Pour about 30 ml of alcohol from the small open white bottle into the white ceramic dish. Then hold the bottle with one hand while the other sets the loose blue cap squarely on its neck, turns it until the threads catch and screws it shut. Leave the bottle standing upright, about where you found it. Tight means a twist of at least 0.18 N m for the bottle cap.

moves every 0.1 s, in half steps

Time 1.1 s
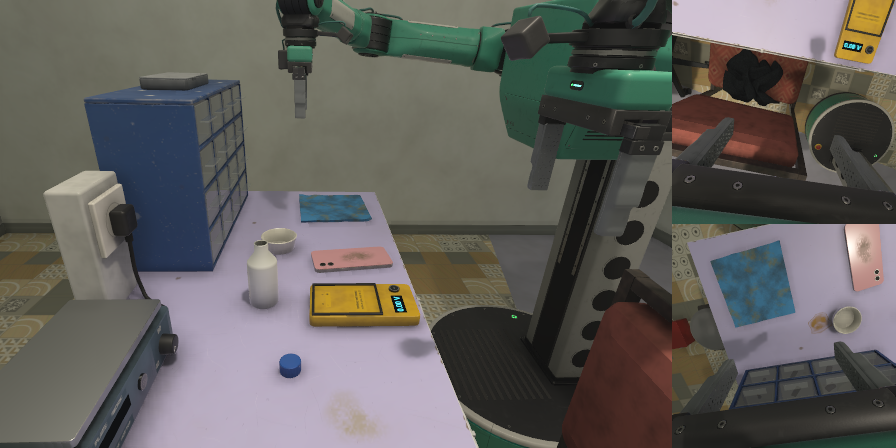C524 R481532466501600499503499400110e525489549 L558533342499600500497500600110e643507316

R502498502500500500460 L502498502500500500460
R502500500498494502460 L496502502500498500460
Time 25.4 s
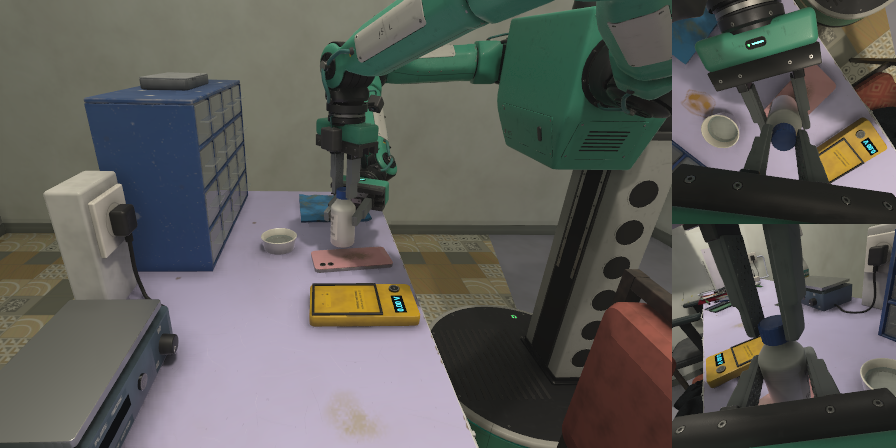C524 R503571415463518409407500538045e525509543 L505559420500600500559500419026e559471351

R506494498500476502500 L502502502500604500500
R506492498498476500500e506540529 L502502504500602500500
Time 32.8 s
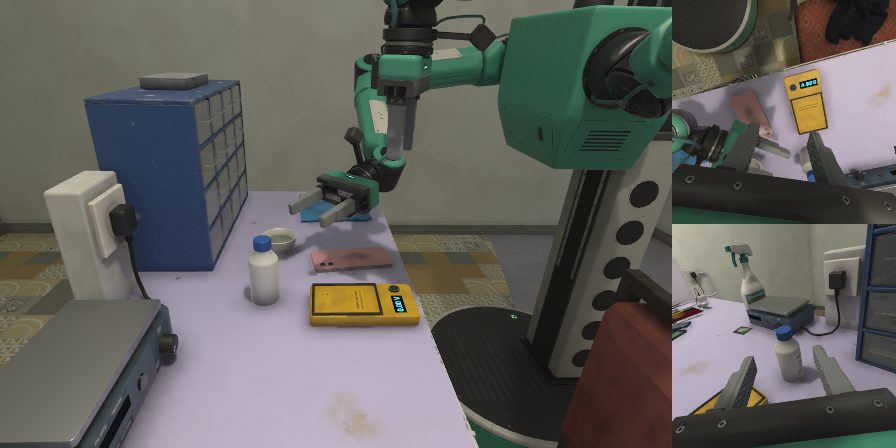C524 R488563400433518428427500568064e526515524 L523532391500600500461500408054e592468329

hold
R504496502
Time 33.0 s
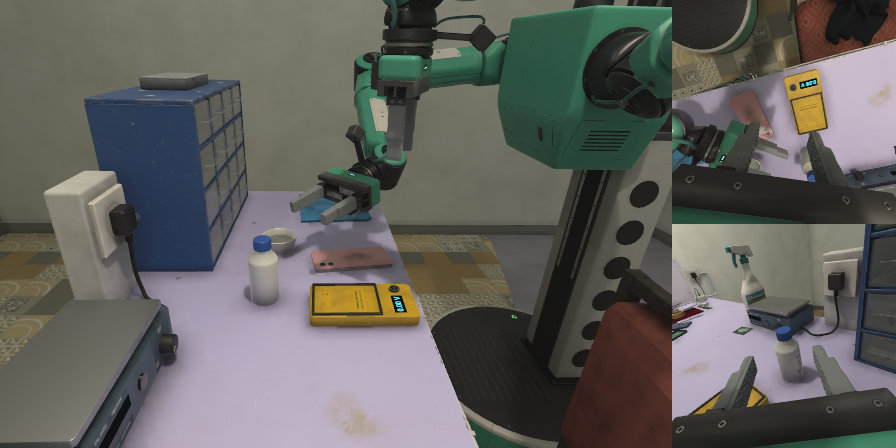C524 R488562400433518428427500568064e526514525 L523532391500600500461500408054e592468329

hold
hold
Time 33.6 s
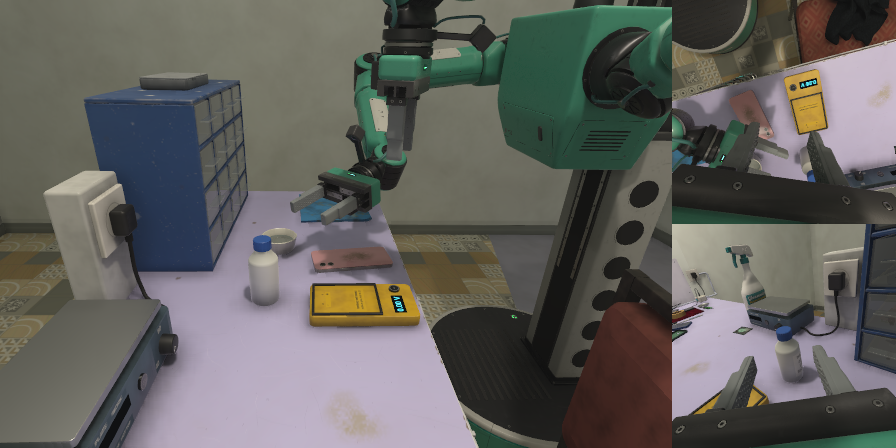C524 R488562400433518428427500568064e526514525 L523532391500600500461500408054e592468329

hold
hold
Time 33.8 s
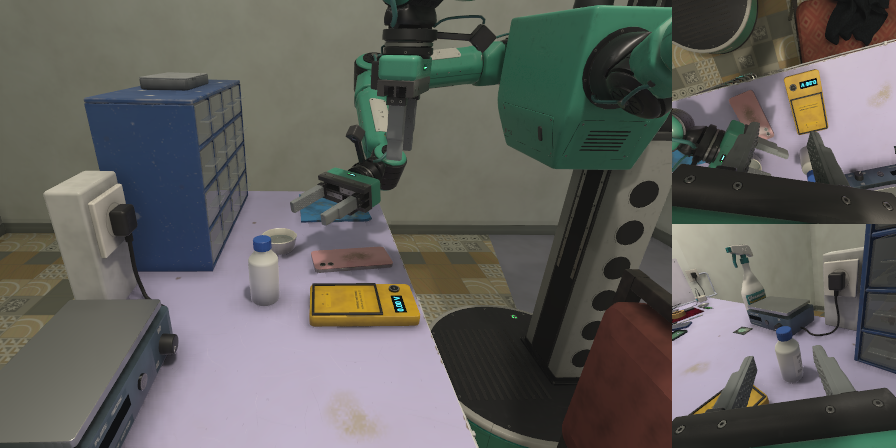C524 R488562400433518428427500568064e526514525 L523532391500600500461500408054e592468329

hold
hold
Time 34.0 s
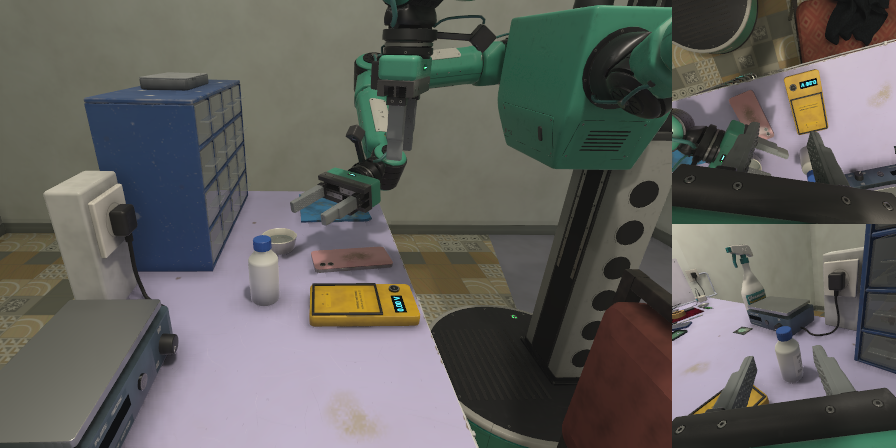C524 R488562400433518428427500568064e526514525 L523532391500600500461500408054e592468329

hold
hold
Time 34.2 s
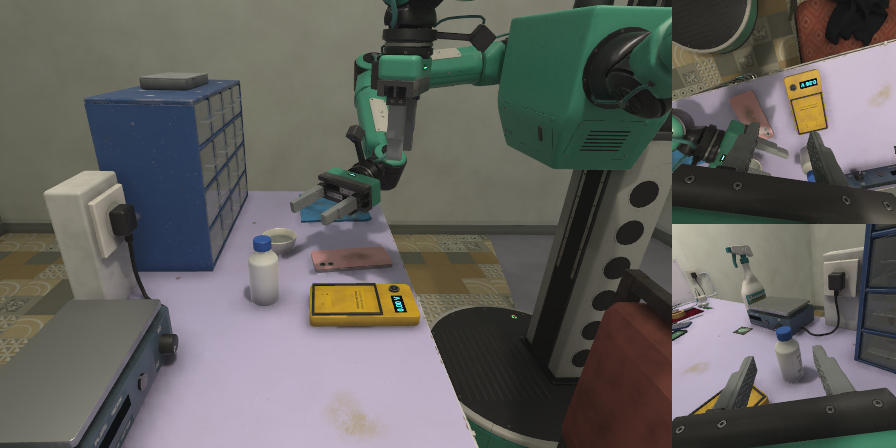C524 R488562400433518428427500568064e526514525 L523532391500600500461500408054e592468329

hold
hold
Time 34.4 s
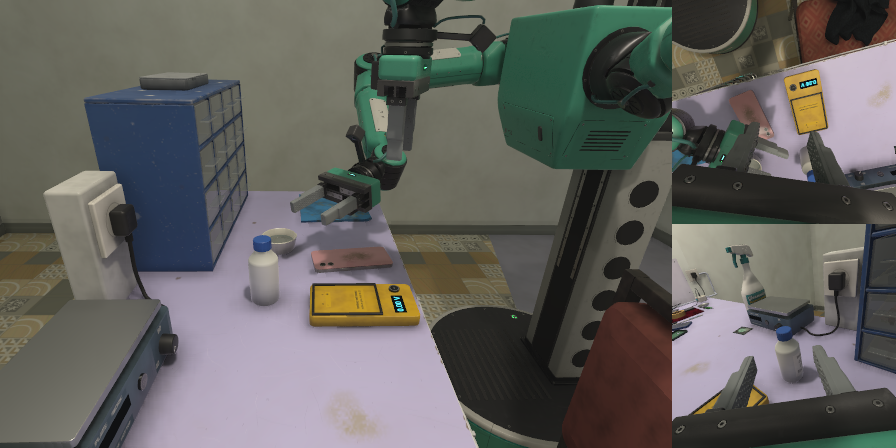C524 R488562400433518428427500568064e526514525 L523532391500600500461500408054e592468329

done
